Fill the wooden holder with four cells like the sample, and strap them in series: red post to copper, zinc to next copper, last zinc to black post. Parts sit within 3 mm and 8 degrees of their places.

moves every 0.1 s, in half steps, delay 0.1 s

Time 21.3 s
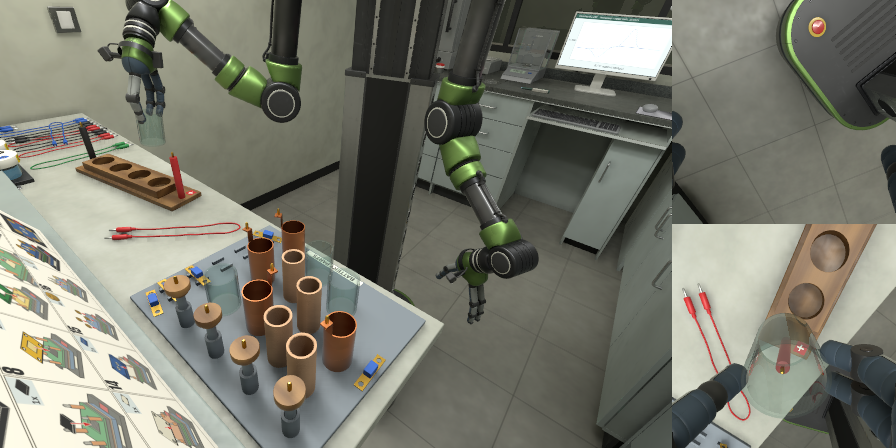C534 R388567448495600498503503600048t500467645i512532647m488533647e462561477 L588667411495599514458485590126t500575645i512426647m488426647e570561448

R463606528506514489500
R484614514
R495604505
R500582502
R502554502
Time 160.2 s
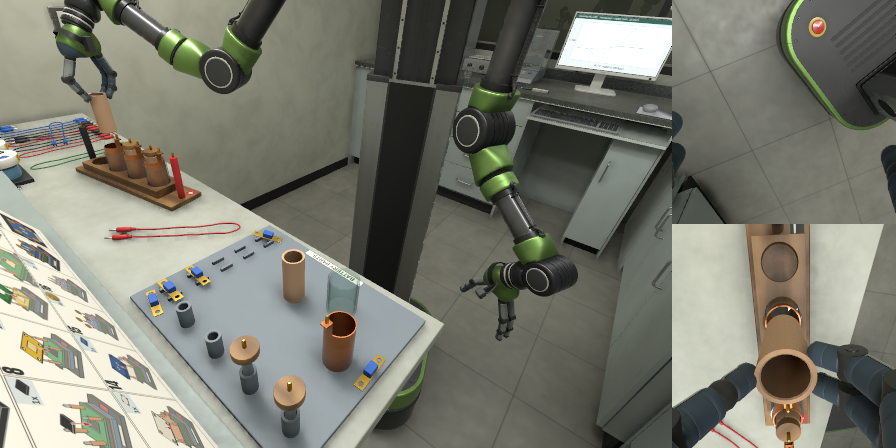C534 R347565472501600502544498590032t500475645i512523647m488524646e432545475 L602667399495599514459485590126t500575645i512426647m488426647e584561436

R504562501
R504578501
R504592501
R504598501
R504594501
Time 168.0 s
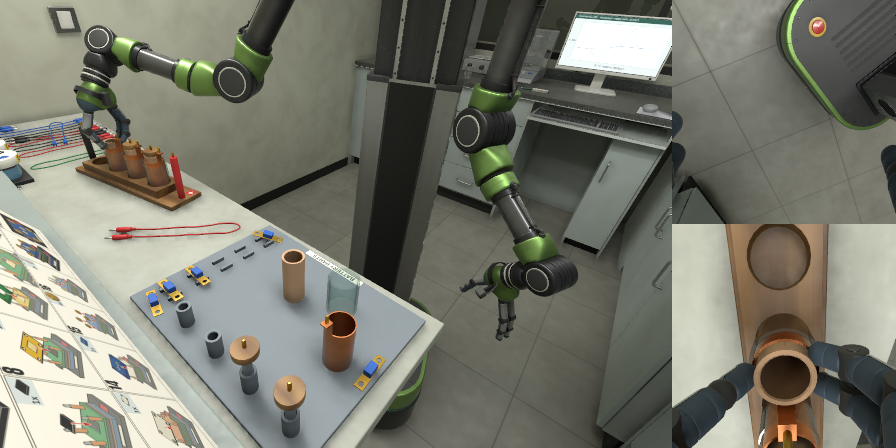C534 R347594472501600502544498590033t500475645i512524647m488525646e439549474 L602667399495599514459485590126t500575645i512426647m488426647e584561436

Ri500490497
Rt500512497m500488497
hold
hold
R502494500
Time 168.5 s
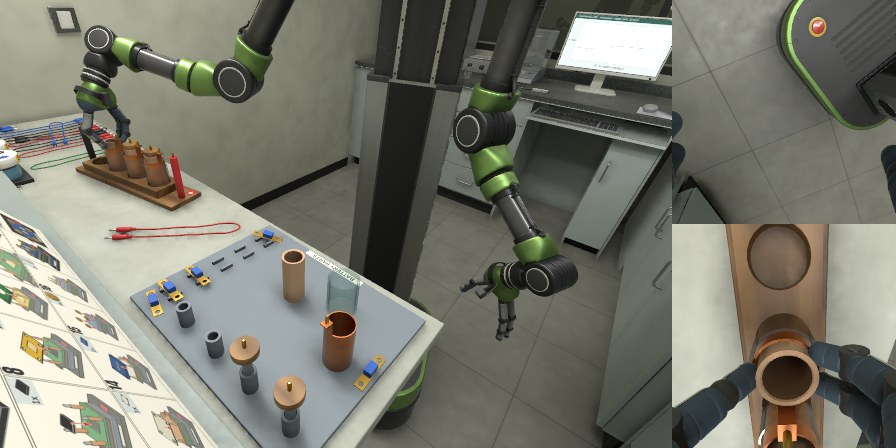C534 R347594472501600502544498590032t500476645i512524646m488525646e439549474 L602667399495599514459485590126t500575645i512426647m488426647e584561436

R502490500
R504490499
R507492497
R507496497
R506500499
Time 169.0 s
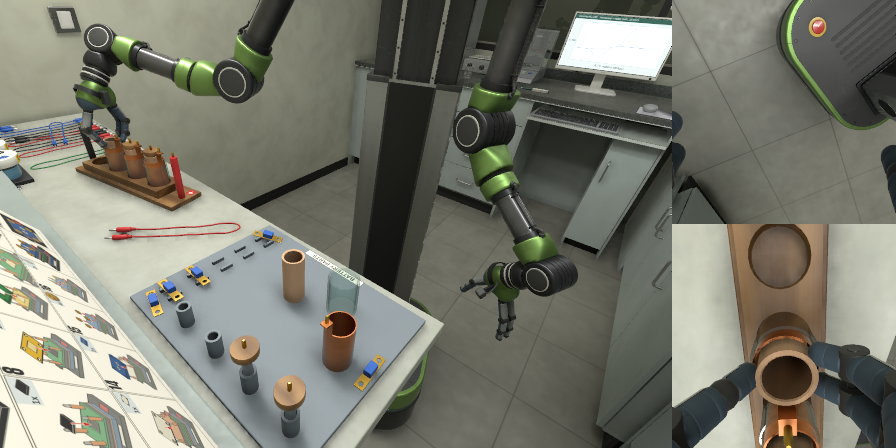C534 R348593471501600502544498590032t500476645i512524646m488525646e440549474 L602667399495599514459485590126t500575645i512426647m488426647e584561436

R504504501
hold
hold
hold
R502502500t500506498i500495499m500495499
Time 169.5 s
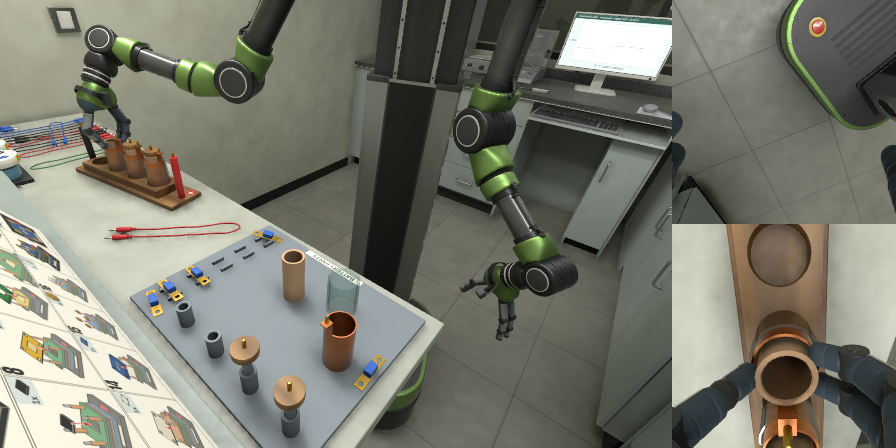C534 R348594471501600502544498590032t500476645i512524646m488524646e440549474 L602667399495599514459485590126t500575645i512426647m488426647e584561436

Rt500501500i500500501m500500501
Rt500499500i500502500m500502500
Rt500498500i500503500m500503500
Rt500497500i500504500m500504499
Rt500493500i500508501m500506500
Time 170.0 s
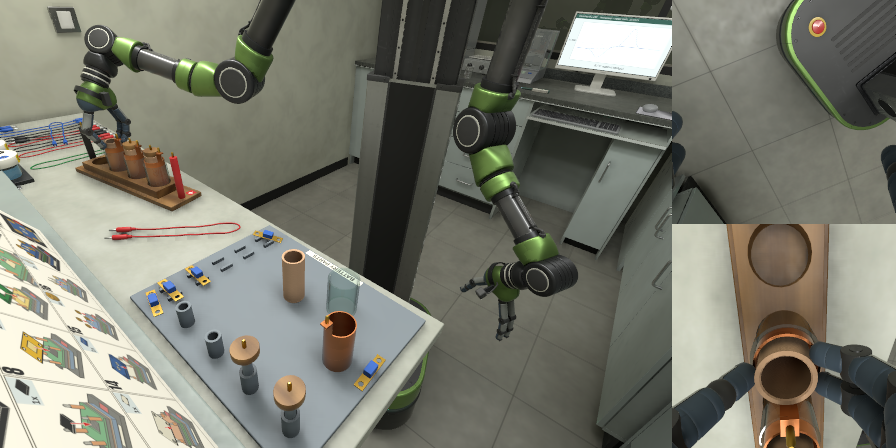C534 R348594471501600503544497590037t500473645i512526646m488527647e440549473 L602667399495599514459485590126t500575645i512426647m488426647e584561436

Ri500509501m500505500
Ri500510501
Ri500504500
Ri500500501
R502492502i500498500
R502476502
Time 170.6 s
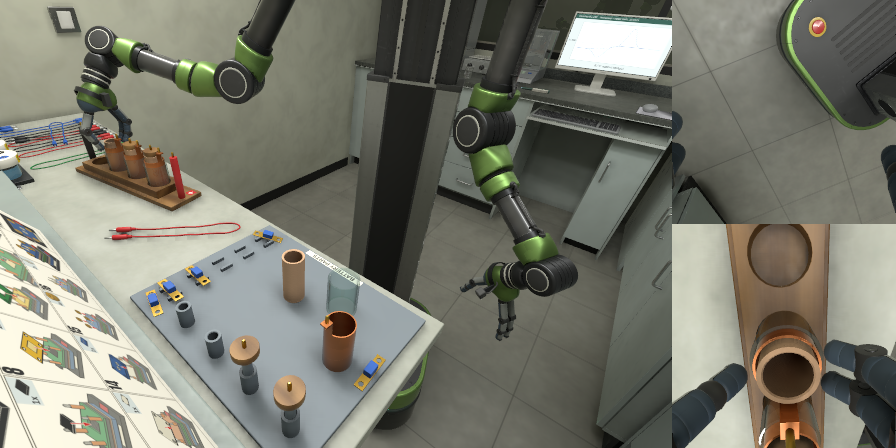C534 R348594471501600502544498590049t500467645i512534647m488532647e440549474 L602667399495599514459485590126t500575645i512426647m488426647e584561436

R504452499500498500500t500501500m500499500
R514426486t500505499i500496499m500496499
R530412466500494500500t500502500i500498500m500498500
R551414439500492500500t500500501m500499500
R571432416498488500500t500498500m500501500
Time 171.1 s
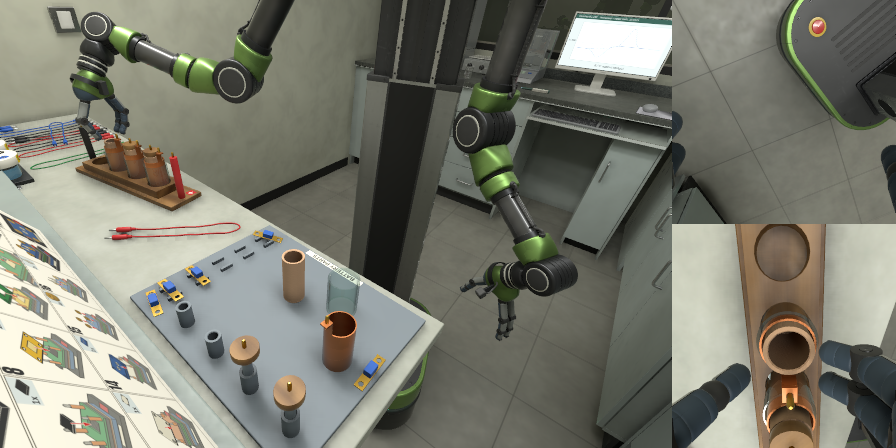C534 R350583468500600502542498591044t500469645i512531646m488530646e440550472 L602667399495599514459485590126t500575645i512426647m488426647e584561436

R586456399498486500500t500499500m500501500
R593476392498486500500
R593488388500486500500
R593494388500486498500
R594496386498486498500
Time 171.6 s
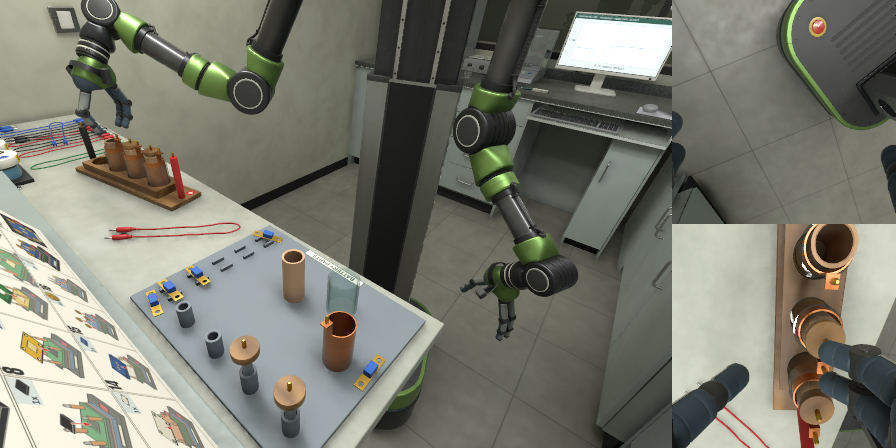C534 R366576448500600502534498594046t500468645i512531647m488531646e452555465 L602667399495599514459485590126t500575645i512426647m488426647e584561436

R596498386498484498500
R596498386498484500500
R595498388498484500500
R595498388498486500500
R595498388498486500500
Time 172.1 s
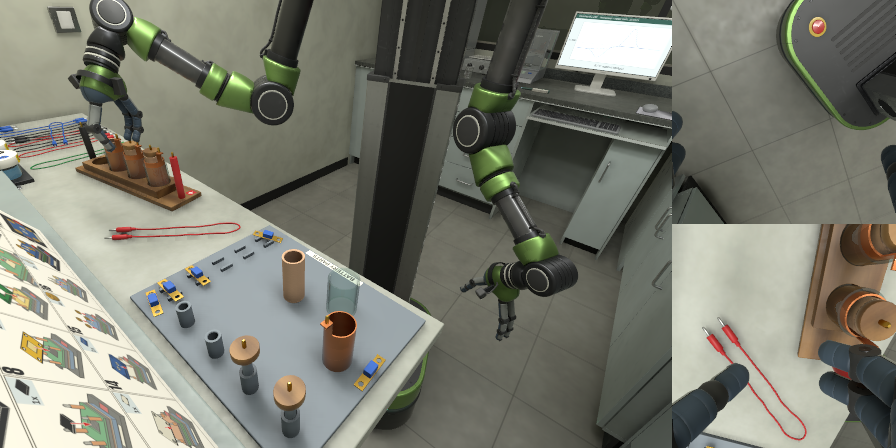C534 R382576427500600502525498597046t500468645i512531647m488531646e462558461 L602667399495599514459485590126t500575645i512426647m488426647e584561436

R594498386498486500500
R594498386498486500500
R594496386498484500500
R595498388498484500500
R595498388498484500500
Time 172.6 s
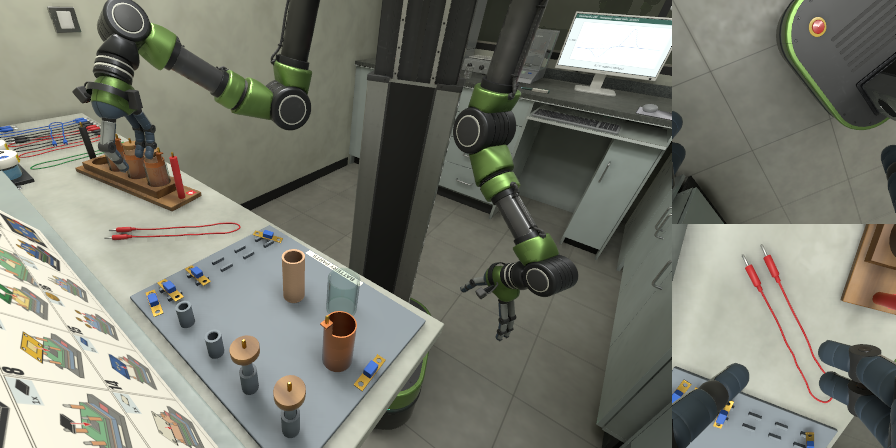C534 R401576404500600502515498599046t500468645i512531647m488531646e470560458 L602667399495599514459485590126t500575645i512426647m488426647e584561436

R593498388498486498500
R593498388498486498500
R593498388498486500500
R593498388498484500500
R593498388498484500500
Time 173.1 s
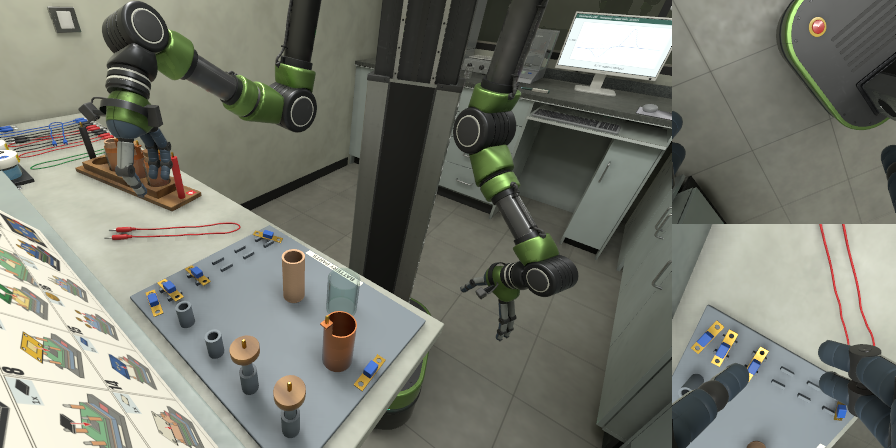C534 R419576381500600502505498600046t500468645i512531647m488531646e472559454 L602667399495599514459485590126t500575645i512426647m488426647e584561436

R594498386498484500500
R594496386498486500500
R596498386498486500500
R595498388498486500500
R593498388498486500500
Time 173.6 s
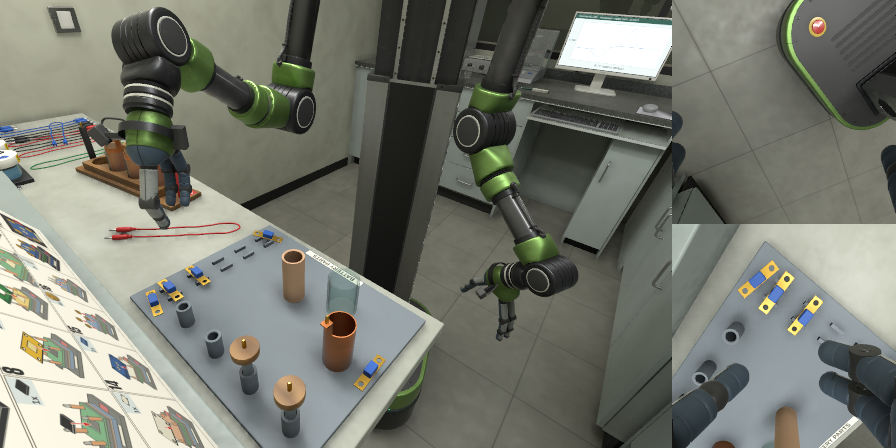C534 R437575358500600501494499600046t500468645i512531647m488531646e473557444 L602667399495599514459485590126t500575645i512426647m488426647e584561436

R593496388498484500500
R593496388498484500500
R593498388498484500500
R593498388498486498500
R591500391498486500500
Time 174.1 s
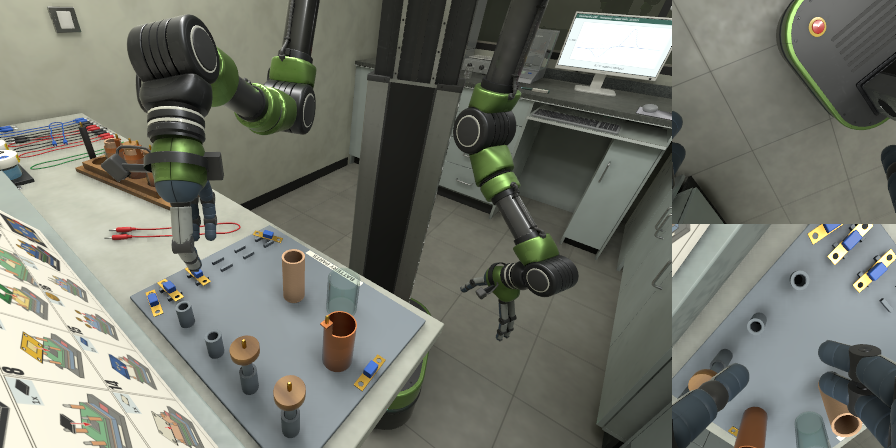C534 R457575333499600501483499598046t500468645i512531647m488531646e475551426 L602667399495599514459485590126t500575645i512426647m488426647e584561436

R583506402498488500500
R568516420498490500500
R545526447
R525528470496496499500
R510522489
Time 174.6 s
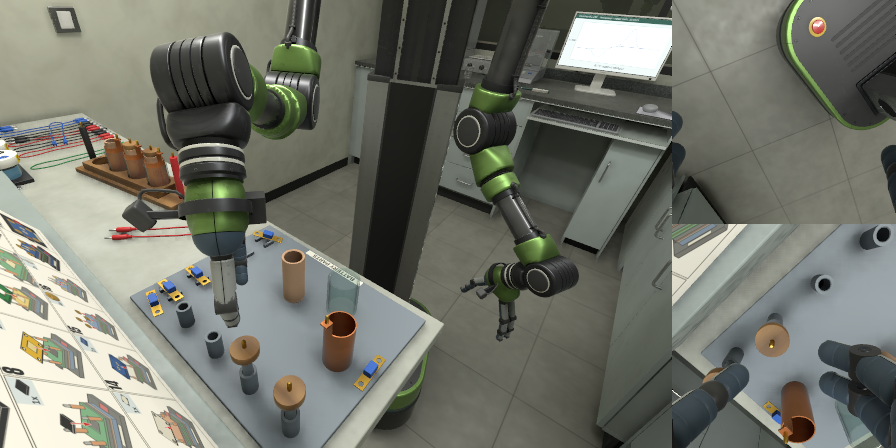C534 R471578316500600501476499597046t500468645i512531647m488531646e478545415 L603667398495599514459485590126t500575645i512426647m488426647e584561436

R504510499498498500500
hold
hold
hold
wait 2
R497498504
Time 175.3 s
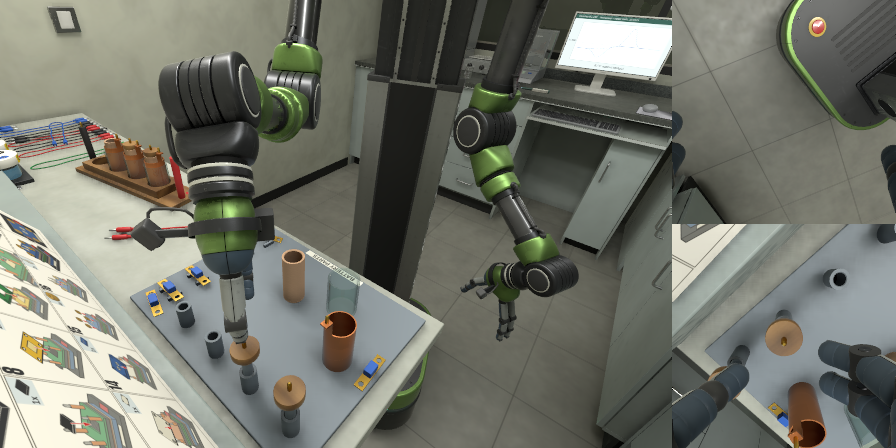C534 R472580315500600500475500597046t500468645i512531647m488531646e479545415 L602667399495599514459485590126t500575645i512426647m488426647e584561436

R495498503
hold
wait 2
R500510502
R502524500
R502548500
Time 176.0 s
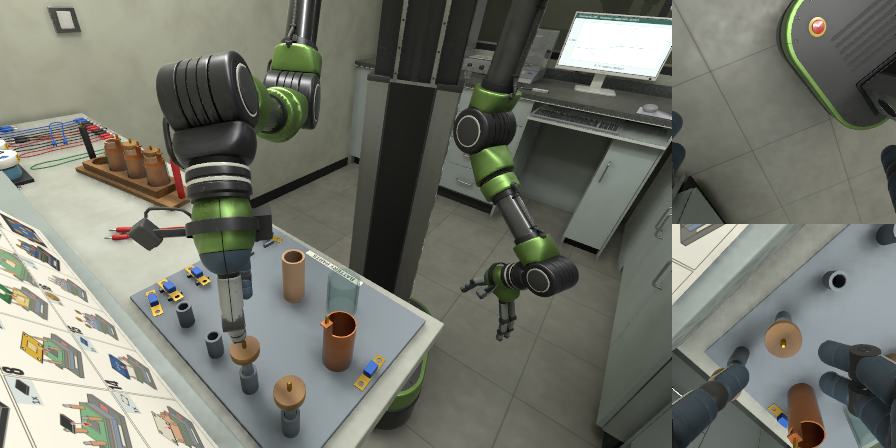C534 R472580315500600500475500597046t500468645i512531647m488531646e478545415 L602667399495599514459485590126t500575645i512426647m488426647e584561436

R502566500
R502574502
R499570504t500504500i500496500m500496500
R499556504t500505500i500495500m500495500
R499540504i500495500
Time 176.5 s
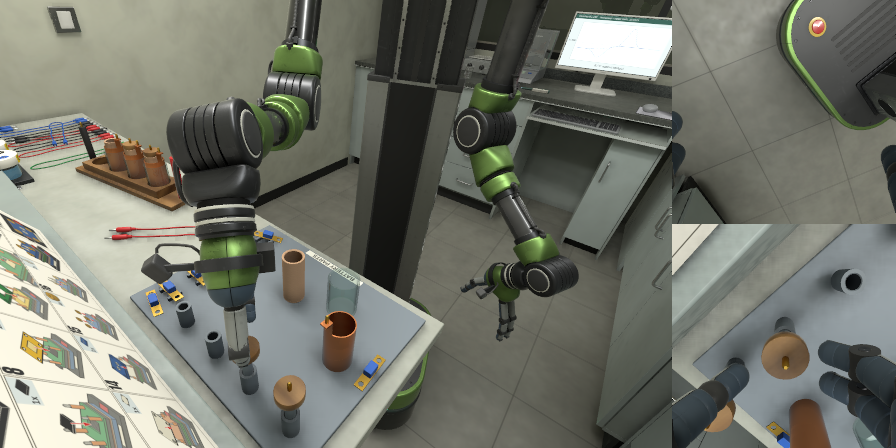C534 R472592314500600500475500597045t500468645i512530647m488530646e479546417 L602667399495599514459485590126t500575645i512426647m488426647e584561436

R500522502t500505500i500495500m500495500
Rt500505500i500495500m500495500
Ri500495500
R500500502t500499500i500495500m500501500
Rt500503499i500498499m500498499
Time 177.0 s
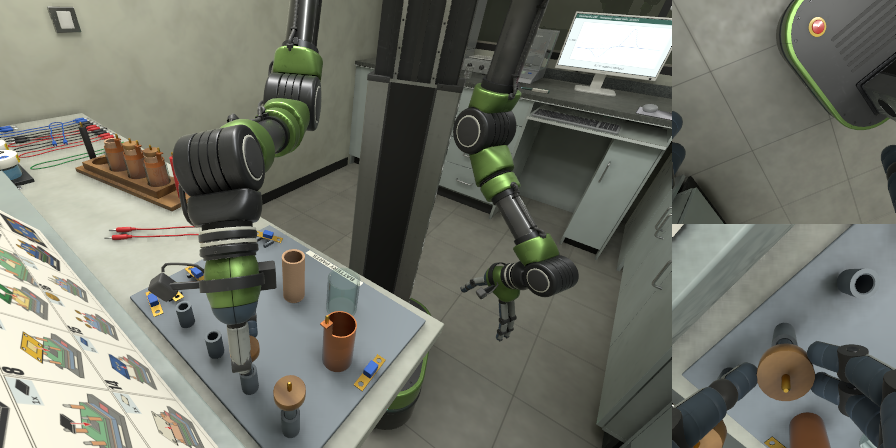C534 R472598315500600500475500597032t500475646i512523647m488524647e479547417 L602667399495599514459485590126t500575645i512426647m488426647e584561436

Rt500508497i500495498m500494498
Rt500513496i500493498m500491498
R500496502t500510497i500494498m500493498
R500480502t500509498
R500458502i500493498
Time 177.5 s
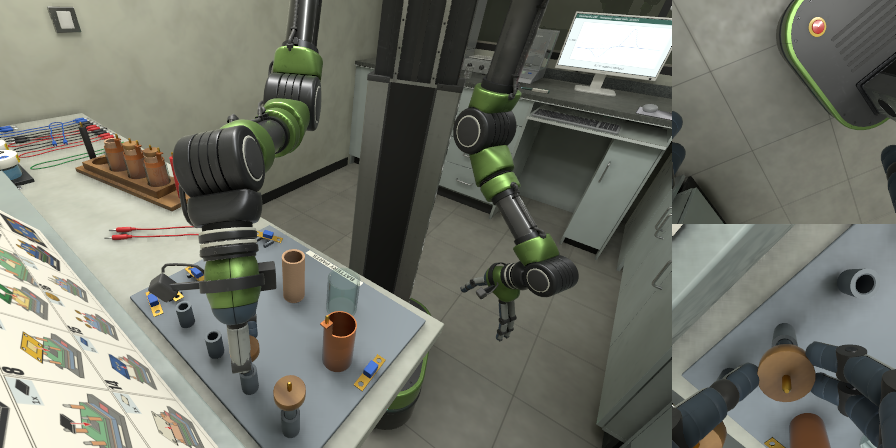C534 R472598315500600500475500597030t500476645i512523646m488524646e479547417 L602667399495599514459485590126t500575645i512426647m488426647e584561436

R500422502
R497394506m500492498
R486386522500502500500t500510497i500492498m500491498
R471396542500506498500t500512496i500491497m500490497
R448424572500510498500
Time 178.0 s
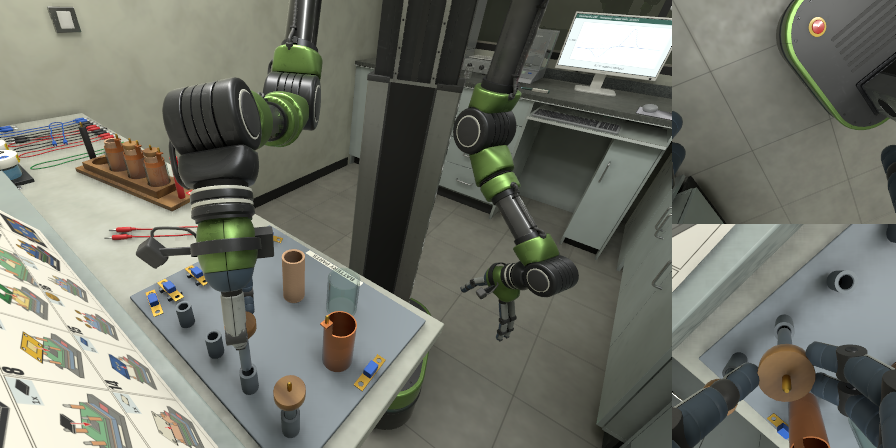C534 R472584315500600500475500597030t500476645i512523646m488524646e478546416 L602667399495599514459485590126t500575645i512426647m488426647e584561436

R427448597500514498500
R414468614500516500500
R409476623502516500500
R407480624502516500500
R407480624502516500500
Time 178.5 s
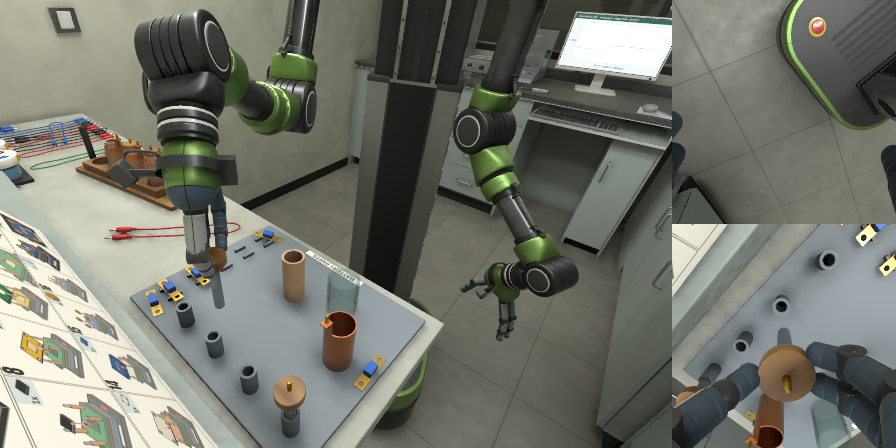C534 R459573333500600499484501599030t500477645i512523646m488524646e475552427 L602667399495599514459485590126t500575645i512426647m488426647e584561436

R407482623502516500500
R409482623502516500500
R409482623502516500500
R409480623500516500500
R407480623500518500500
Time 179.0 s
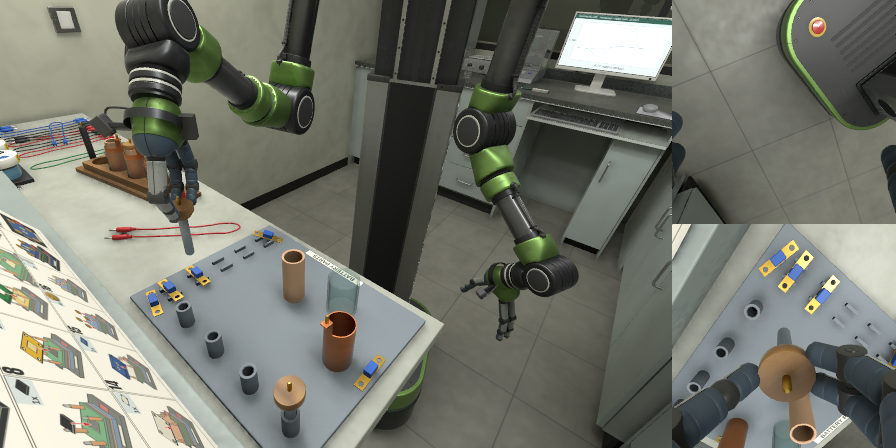C534 R440569357501600500495500600030t500477645i512523646m488524646e472557441 L602667399495599514459485590126t500575645i512426647m488426647e584561436

R409480623500518500500
R409480623502518500500
R409482623502516500500
R409480623502516500500
R409482623502516500500
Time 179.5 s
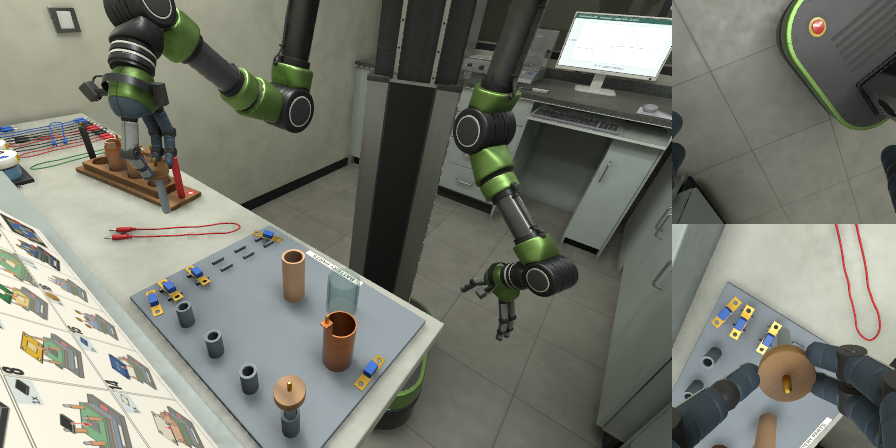C534 R420565383501600499508501600030t500477645i512523646m488524646e470559452 L602667399495599514459485590126t500575645i512426647m488426647e584561436

R409480623502516500500
R409480623502516500500
R409480623502516500500
R409480623502518500500
R409480623502518502500
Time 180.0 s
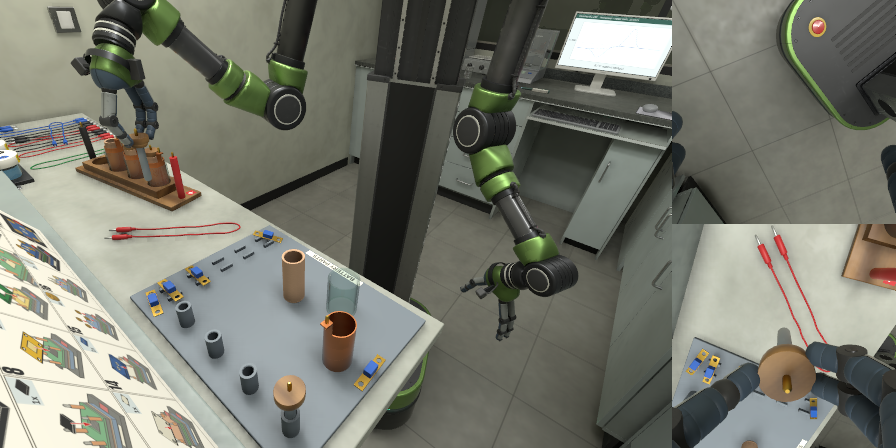C534 R404562405501600500517500598030t500477645i512523646m488524646e466559456 L602667399495599514459485590126t500575645i512426647m488426647e584561436

R409480623500516502500
R411480623502516500500
R411480623502516500500
R411480621502516500500
R411480623500518500500
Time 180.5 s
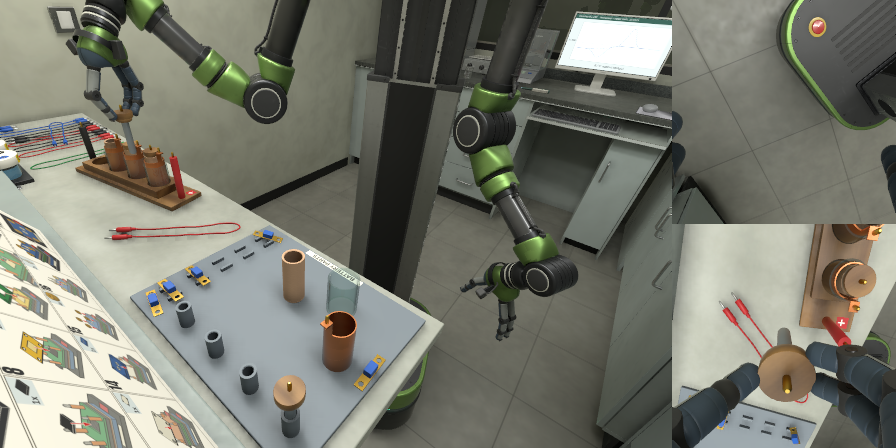C534 R384558431501600500530500595030t500477645i512523646m488524646e453556462 L602667399495599514459485590126t500575645i512426647m488426647e584561436

R409478623500516500500
R411480621500516500500
R418486614502516502500
R429496600502514502500
R450512573502510502500
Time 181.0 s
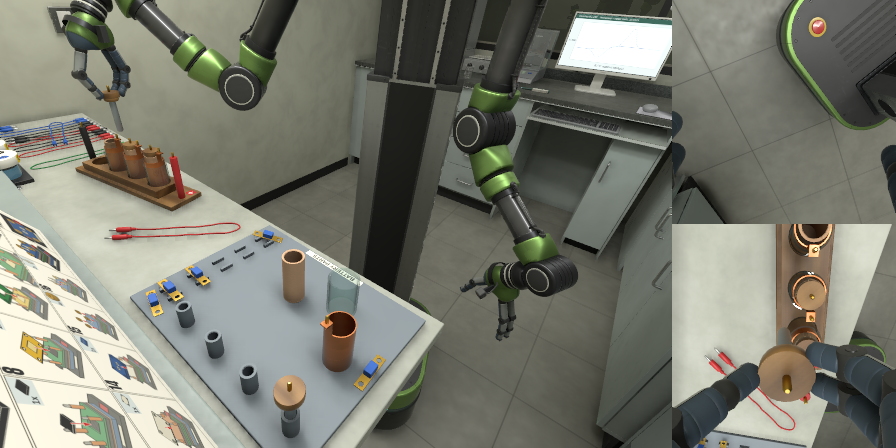C534 R366555455501600499540500592030t500477645i512523646m488524646e441550469 L602667399495599514459485590126t500575645i512426647m488426647e584561436

R470522546
R488522522
hold
hold
hold
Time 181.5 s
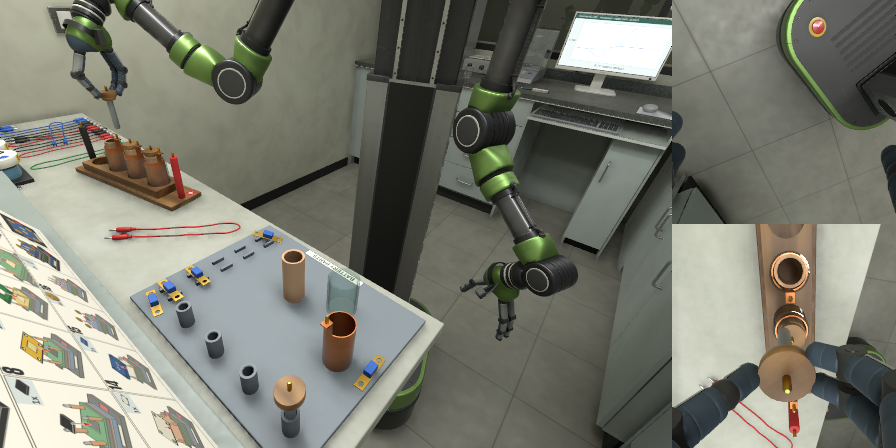C534 R360559462501600500543500590030t500477645i512523646m488524646e439549471 L602667399495599514459485590126t500575645i512426647m488426647e584561436

R502498500500502500500
hold
hold
hold
B499496500
Rt500511497i500490497 B495485501
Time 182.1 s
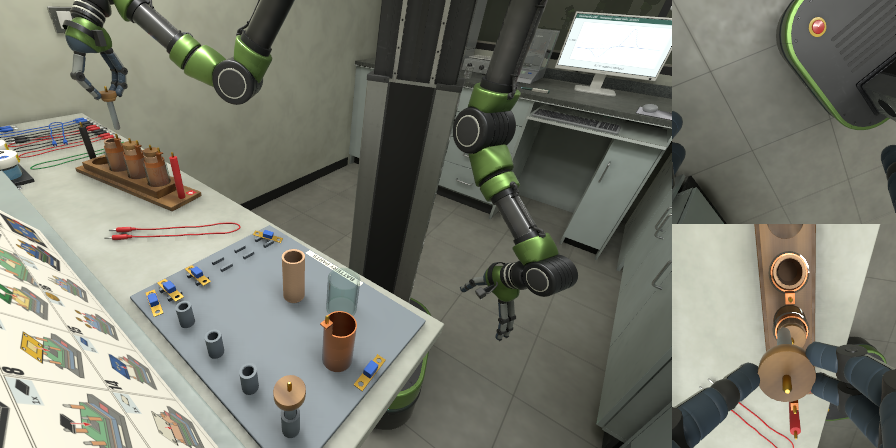C534 R360559462501600500544500590030t500477645i512523646m488524646e439549471 L602667399495599514459485590126t500575645i512426647m488426647e584561436

B490472503
B488463504
B489466503
B493477501
hold
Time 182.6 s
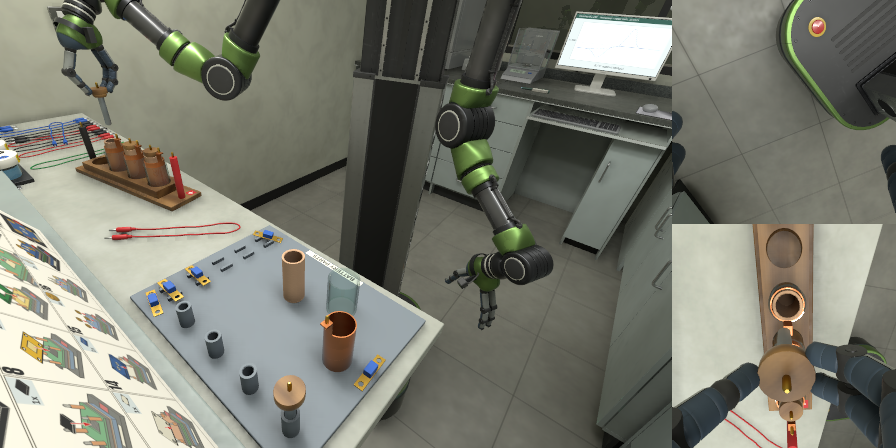C534 R349559470501600500543500590030t500476645i512523646m488523646e429549479 L592667408495599514458486590126t500575645i512426647m488426647e574561445

hold
hold
hold
hold
hold
